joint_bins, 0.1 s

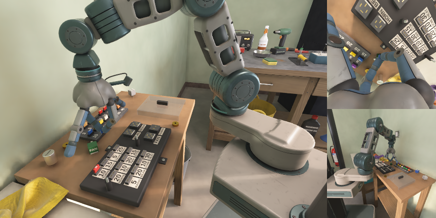R joints 2 -58 21 92 1 67 -63, 454 328 82, 1 0 -100, -47 88 0, 160, tips 0 -126 136, 9 0 154, 0 126 136, -9 0 153. Torso joints 529. Base. Camera 20 482 387, 63 -60 -50, -69 -72 -2

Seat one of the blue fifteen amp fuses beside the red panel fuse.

123 123 127 133 128 124 138 255 128 128 128 128 128 128 128 128 128 128 128 128 128 128 128 128
